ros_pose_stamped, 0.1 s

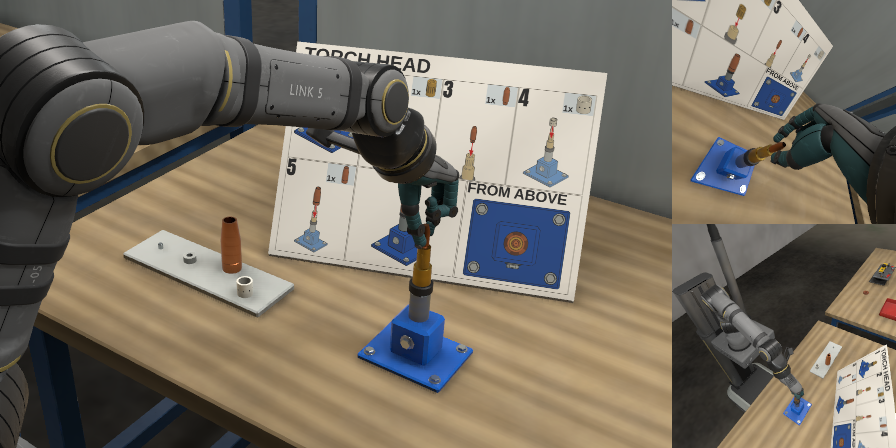R 556 -125 174, 0 -1 -100, 97 -25 1, 5, tips 8 28 105, 18 52 106, 5 38 58. Base. Camera -166 -500 660, 71 49 -51, 57 -82 2
pose: {position: {x: 0.5558, y: -0.1251, z: 0.1741}, orientation: {x: 0.791, y: 0.611, z: -0.002, w: 0.005}}
gripper: {position: 0.0046}
thumb: {thumb_x: 0.0078, thumb_y: 0.0275, thumb_z: 0.1049}
index: {index_x: 0.0185, index_y: 0.0515, index_z: 0.1059}
middle: {middle_x: 0.0055, middle_y: 0.0379, middle_z: 0.0584}
base: {forward: 0.0000, left: 0.0000, turn_left: 0.000}

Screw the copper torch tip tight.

pose: {position: {x: 0.5559, y: -0.1252, z: 0.1741}, orientation: {x: 0.791, y: 0.611, z: -0.002, w: 0.005}}
gripper: {position: 0.0000}
thumb: {thumb_x: 0.0048, thumb_y: 0.0345, thumb_z: 0.1040}
index: {index_x: 0.0225, index_y: 0.0455, index_z: 0.1049}
middle: {middle_x: 0.0055, middle_y: 0.0379, middle_z: 0.0576}
base: {forward: 0.0001, left: -0.0001, turn_left: 0.000}
